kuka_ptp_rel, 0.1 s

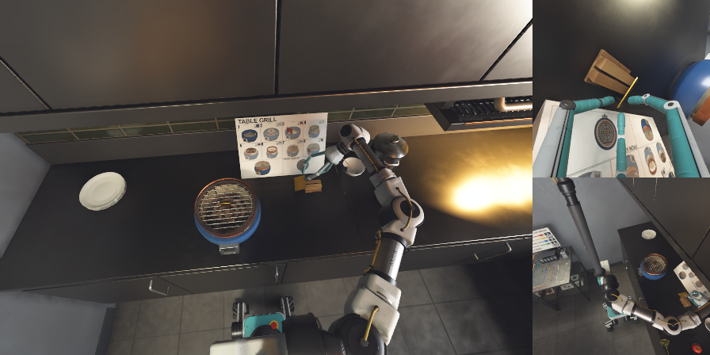R joints 88 45 -82 59 124 -87 -81, 679 -268 948, -7 64 -77, -4 77 64, 30, tips 0 -22 200, 19 11 199, -19 11 200. Torso joints 340. Base. Head -6 56. Camera 88 -17 1853, 55 -5 -83, -10 -100 0

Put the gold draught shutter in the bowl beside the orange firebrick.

PTP_REL {A1 -0.29, A2 -0.03, A3 -0.07, A4 0.80, A5 -0.09, A6 0.73, A7 0.48}
GRIP(31.0)
